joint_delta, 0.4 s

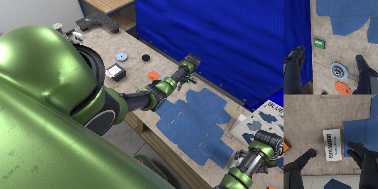R joints 5 14 84 -41 -99 -107, 519 -333 976, -18 0 -98, -3 100 0, 84, tips 0 -51 145, 12 50 147, -12 50 147. L joints 0 37 56 0 -105 0, 727 221 1014, 48 0 -88, -88 0 -48, 126, tips 0 75 145, 12 -74 147, -12 -74 147. Torso joints 800. Base. Head 44 59. Camera 85 47 1790, 37 36 -85, 69 -72 0

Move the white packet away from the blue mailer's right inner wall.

R493500500501504507501t500500500i500500499m500500499 L500501498500501500500
